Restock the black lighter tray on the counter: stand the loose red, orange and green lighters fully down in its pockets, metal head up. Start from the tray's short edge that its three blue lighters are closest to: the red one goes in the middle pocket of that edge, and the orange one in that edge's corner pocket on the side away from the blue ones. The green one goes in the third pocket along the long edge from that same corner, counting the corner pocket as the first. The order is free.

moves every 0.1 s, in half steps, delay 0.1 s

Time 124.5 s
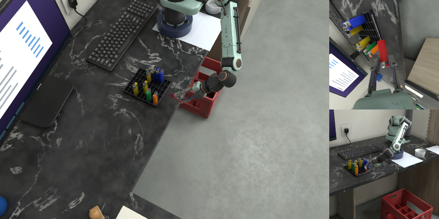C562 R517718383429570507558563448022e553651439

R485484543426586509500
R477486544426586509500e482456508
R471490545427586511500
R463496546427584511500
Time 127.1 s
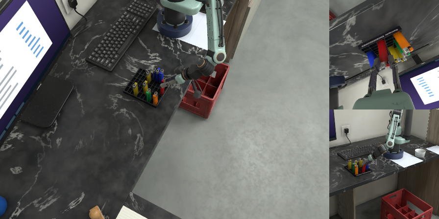C562 R503723400435573520453482414022e538641436

R494504490520500490500
R494506492518498490500
R494508492516498491500
R497512493512500493500
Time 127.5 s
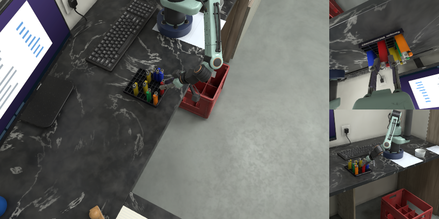C562 R502723398439574528453495412022e537645434

R498512494
R498510496506500498500
R499506498
R498502501502500499500
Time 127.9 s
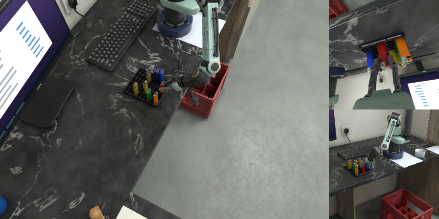C562 R502725397441574532452500412022e536648432

hold
hold
R500502500
R500502500500500500519
hold
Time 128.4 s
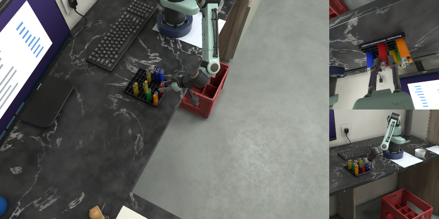C562 R501725398442574532452501412022e536648432

hold
hold
hold
hold
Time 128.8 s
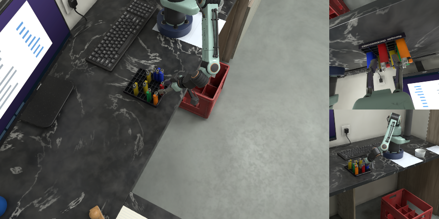C562 R501725398442574532452501412041e536648432

R502496499
R507488495
R516474491
R526452485499500498500
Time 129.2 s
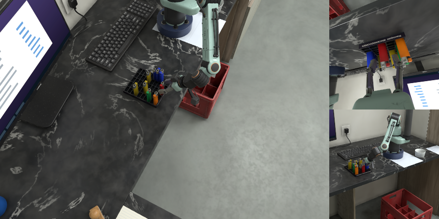C562 R502724397442574532452501412041e537647433

R535428481498500496500
R535408481495500493500
R532400482494500490500
R523404488492500486500
